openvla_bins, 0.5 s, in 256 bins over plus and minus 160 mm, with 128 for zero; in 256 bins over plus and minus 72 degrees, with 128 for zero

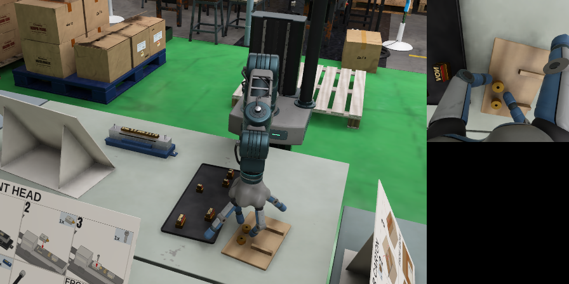R 93 232 1241, -4 87 50, 50 45 -74, 39, tips 0 -29 157, 124 0 138, 0 29 157, -124 0 138. Base. Camera 1703, 4 -86 -50

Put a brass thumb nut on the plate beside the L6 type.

128 130 129 128 128 128 47 128 132 128 128 128 128 128 124 128 128 128 128 128 128 128
